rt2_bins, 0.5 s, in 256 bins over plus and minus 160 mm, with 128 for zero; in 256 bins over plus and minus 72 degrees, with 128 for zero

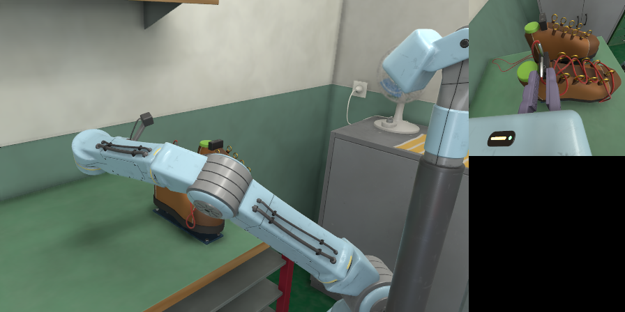R 594 145 196, 2 -97 -26, -100 -2 0, 13. Base. Camera -193 708 563, 64 -68 -36, -71 -70 5

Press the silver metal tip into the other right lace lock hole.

0 130 126 128 128 128 127 255 128 128 128
